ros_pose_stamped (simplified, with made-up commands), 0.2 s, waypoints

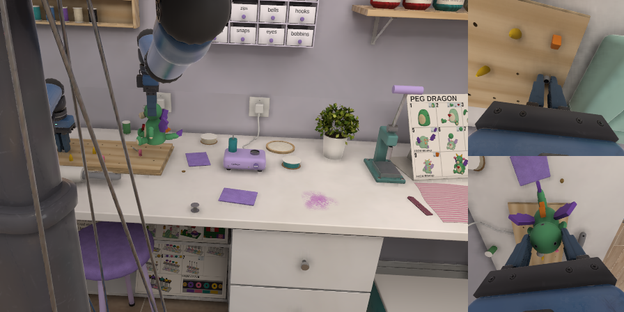R 632 134 204, 1 2 -100, -92 -39 -1, 59. L 583 468 35, 10 2 -99, -21 98 0, 13. Base. Camera -530 -437 626, 88 21 -42, 25 -97 4
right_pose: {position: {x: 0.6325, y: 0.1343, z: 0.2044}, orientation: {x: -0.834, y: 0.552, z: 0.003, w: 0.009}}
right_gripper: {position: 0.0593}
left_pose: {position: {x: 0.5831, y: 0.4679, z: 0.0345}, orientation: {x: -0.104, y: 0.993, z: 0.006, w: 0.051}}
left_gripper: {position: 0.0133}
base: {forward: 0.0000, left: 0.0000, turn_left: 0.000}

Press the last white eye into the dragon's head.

right_pose: {position: {x: 0.6321, y: 0.1342, z: 0.2064}, orientation: {x: -0.834, y: 0.552, z: 0.002, w: 0.009}}
right_gripper: {position: 0.0494}
left_pose: {position: {x: 0.5824, y: 0.4679, z: 0.0456}, orientation: {x: -0.104, y: 0.993, z: 0.006, w: 0.051}}
left_gripper: {position: 0.0002}
base: {forward: 0.0000, left: 0.0000, turn_left: -0.001}
